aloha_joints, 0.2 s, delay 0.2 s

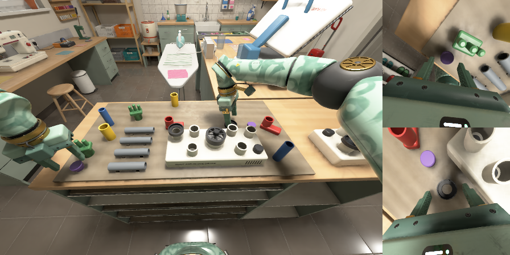R joints 108 16 -112 63 -118 117 -56, 573 -192 54, -17 -29 -94, -86 50 0, 76. L joints 123 82 -114 125 -122 106 -141, 377 376 67, 0 0 -100, 50 -87 0, 57. Torso joints 293. Base. Camera 164 -2 429, 69 -2 -72, -3 -100 0
[2.142, 1.439, -1.997, 2.189, -2.125, 1.847, -2.469, 0.52, 1.887, 0.284, -1.963, 1.097, -2.056, 2.049, -0.980, 0.69, 0.293, 0.000, 0.000, 0.000]

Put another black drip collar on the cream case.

[2.142, 1.439, -1.997, 2.188, -2.125, 1.847, -2.470, 0.52, 1.844, 0.281, -1.964, 1.093, -2.066, 2.014, -0.944, 0.69, 0.293, 0.000, 0.000, 0.000]
